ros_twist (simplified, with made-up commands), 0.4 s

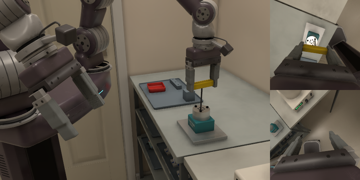R 322 -245 280, 47 11 -87, 8 -99 -8, 94. L 451 200 183, -1 1 -100, -71 -70 0, 75. Base. Camera 601 -594 503, -40 83 -38, 91 41 -7

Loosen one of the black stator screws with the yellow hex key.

right_twist: {linear: {x: 0.000, y: 0.000, z: 0.000}, angular: {x: 0.00, y: 0.00, z: 0.00}}
right_gripper: {position: 0.094}
left_twist: {linear: {x: -0.001, y: 0.002, z: 0.014}, angular: {x: 0.01, y: 0.00, z: 1.29}}
left_gripper: {position: 0.065}
cmd_vel: {linear: {x: 0.000, y: 0.000}, angular: {z: 0.000}}
